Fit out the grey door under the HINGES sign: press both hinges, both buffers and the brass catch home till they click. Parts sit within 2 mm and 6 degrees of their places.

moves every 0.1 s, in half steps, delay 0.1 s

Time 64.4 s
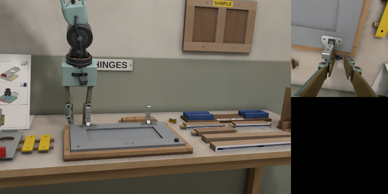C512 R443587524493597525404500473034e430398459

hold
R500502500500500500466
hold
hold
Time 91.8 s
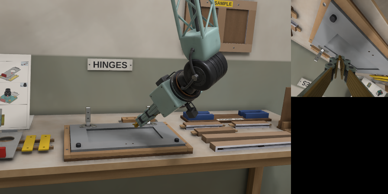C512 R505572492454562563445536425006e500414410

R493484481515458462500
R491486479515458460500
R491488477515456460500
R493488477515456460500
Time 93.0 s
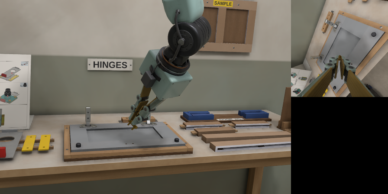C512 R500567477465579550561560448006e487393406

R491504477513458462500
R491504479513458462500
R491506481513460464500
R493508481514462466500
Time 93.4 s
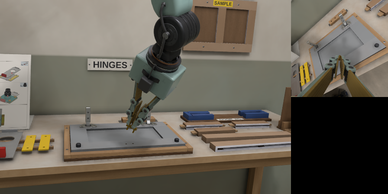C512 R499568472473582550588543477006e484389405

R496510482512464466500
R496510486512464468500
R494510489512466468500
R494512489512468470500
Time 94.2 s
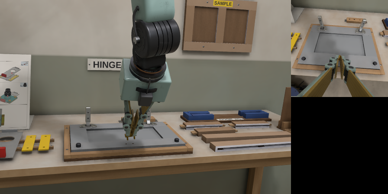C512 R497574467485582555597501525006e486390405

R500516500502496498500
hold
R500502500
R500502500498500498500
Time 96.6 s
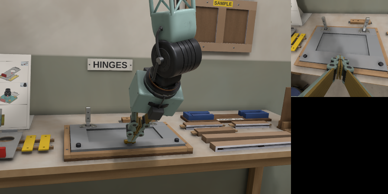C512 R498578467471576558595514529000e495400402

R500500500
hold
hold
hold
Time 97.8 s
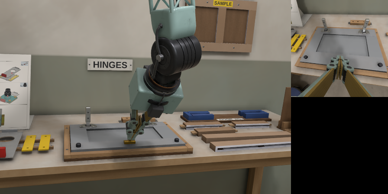C512 R498576467470576558595515529000e494398402

hold
R500500500500500500524
hold
hold
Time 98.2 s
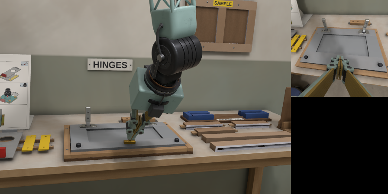C512 R498576467470576558595515529002e494398402

hold
hold
hold
hold
R497502506497500494500
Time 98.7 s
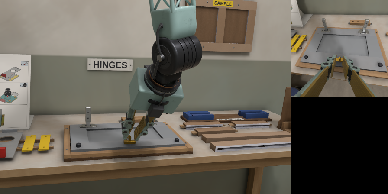C512 R498576467470576558595515529024e494398402

R494506515494502487500
R491508521491502481500
R493508521491502479500
R494506517494502483500
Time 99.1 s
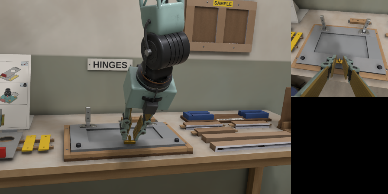C512 R496577471480581554596505528024e488394408

R495504511494502487500
R499502504
R498500502
hold
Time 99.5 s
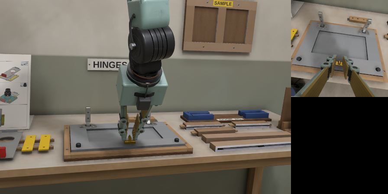C512 R496578472485584552596500527024e484393410

R500500500500500500490
R500500500500500500476
hold
R500500500
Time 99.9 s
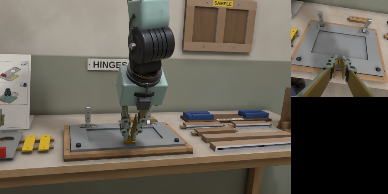C512 R496578472485584552596500527007e484393410

hold
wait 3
R500506500
R500514500
R500518500
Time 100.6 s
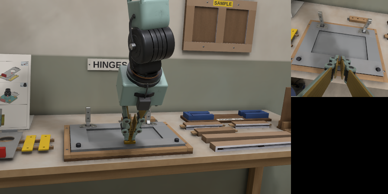C512 R496578472485584553596500527007e484393411

R500522500
hold
hold
R500510502
R500500502
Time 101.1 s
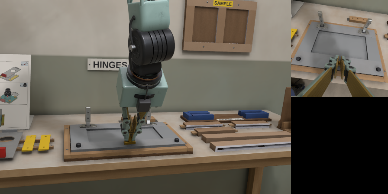C512 R496578472485583553596500527007e485393410

R500498500
R500498500
hold
hold
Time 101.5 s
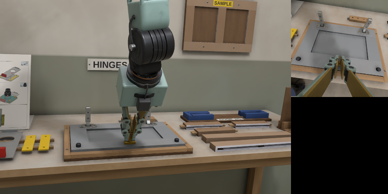C512 R496578472485584552596500527007e484393411

hold
hold
R500496500
hold
hold
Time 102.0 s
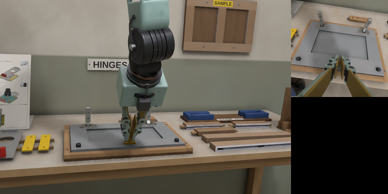C512 R496578472485584552596500527007e484393411

hold
R500498500500500500527
hold
hold
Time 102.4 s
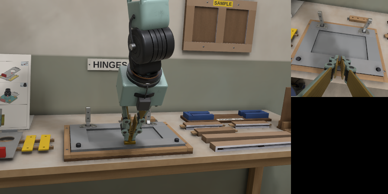C512 R496578472485584552596500527019e484393411

hold
R500500500
hold
R500492498
R501480494
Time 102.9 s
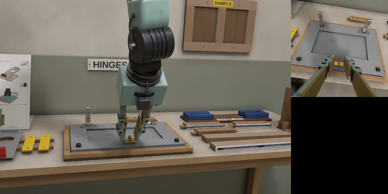C512 R496578472485584552596500527034e484392410

R503462490
R504448485502498502500
R507434475509496509500
R511422460519490520500
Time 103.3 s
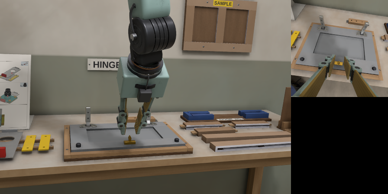C512 R497567469484582554596501528034e481384403

R516424441528486531540
R519434427533484538540
R519446427533484534540
R514454442523488523540
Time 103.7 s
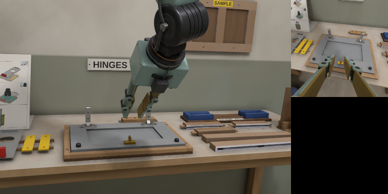C512 R500553457465567565592513536046e494386384

R507464463512494515540
R502482484505496507540
R499496496503498504540
R500502502502498502540
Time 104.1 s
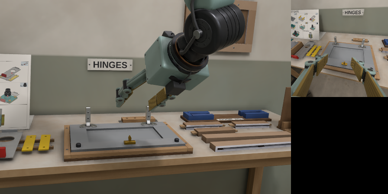C512 R501547451457559568589517541103e497388378

R500500500500500500540
R500500500500500500540
R500500500500500500537
hold
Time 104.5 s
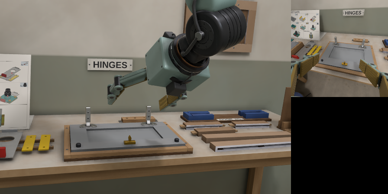C512 R501547451457559568589517542160e497388378

R500500500
hold
hold
hold
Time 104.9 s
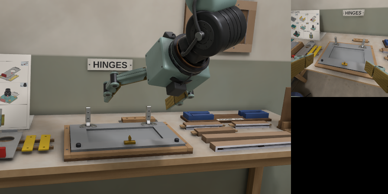C512 R501547451457559568589517542176e497388378

R500502500
hold
hold
hold
hold
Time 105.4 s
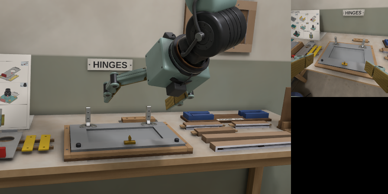C512 R501548451457559568589517542176e497388378

hold
hold
hold
hold
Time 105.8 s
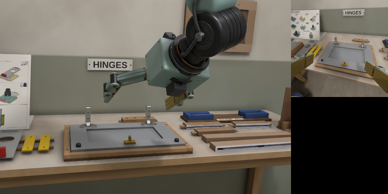C512 R501548451457559568589517542176e497388378

hold
hold
hold
hold
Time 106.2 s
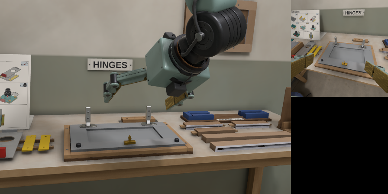C512 R501548451457559568589517542176e497388378

done
